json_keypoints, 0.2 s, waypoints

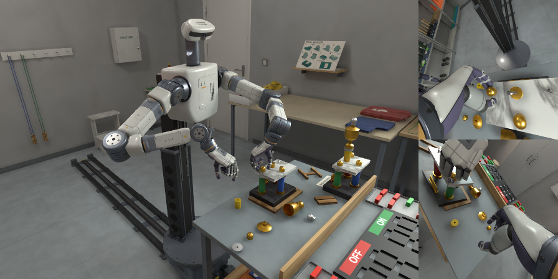R 401 -299 202, 0 0 -100, 96 26 0, 32, tips 15 14 125, 15 79 126, 7 44 74, -10 40 66, -21 39 59. L 482 -95 173, 20 3 -98, 96 18 20, 32, tips 15 -23 125, 23 -70 126, 7 -71 126, -10 -40 66, -21 -39 59. Base. Camera 870 -1145 775, -50 78 -38, 85 53 -3
{"right": {"points": [401.1, -299.4, 321.8, 375.9, -305.9, 201.8, 425.9, -292.2, 201.7], "thumb": [14.9, 14.5, 124.5], "index": [14.6, 79.0, 125.9], "middle": [6.6, 43.6, 74.3], "ring": [-9.6, 40.2, 65.6], "little": [-21.1, 39.1, 59.4]}, "left": {"points": [457.5, -99.1, 290.3, 506.7, -90.2, 178.1, 456.4, -99.8, 167.5], "thumb": [14.8, -23.2, 124.5], "index": [23.4, -70.4, 125.7], "middle": [6.5, -70.6, 125.5], "ring": [-9.7, -40.2, 65.7], "little": [-21.5, -39.4, 58.5]}, "base": [0.0, 0.0, 0.000]}

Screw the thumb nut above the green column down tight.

{"right": {"points": [401.0, -299.1, 321.9, 375.7, -305.7, 201.9, 425.8, -292.0, 201.9], "thumb": [14.8, 14.6, 124.5], "index": [15.0, 79.7, 125.8], "middle": [6.6, 43.7, 73.7], "ring": [-9.7, 40.2, 65.1], "little": [-20.9, 39.0, 59.4]}, "left": {"points": [462.5, -109.2, 290.3, 502.1, -78.5, 178.1, 461.8, -110.4, 167.5], "thumb": [15.0, -23.3, 124.5], "index": [23.3, -70.3, 125.7], "middle": [6.5, -70.4, 125.5], "ring": [-9.7, -40.2, 65.8], "little": [-21.5, -39.4, 59.5]}, "base": [-0.2, 0.1, 0.000]}
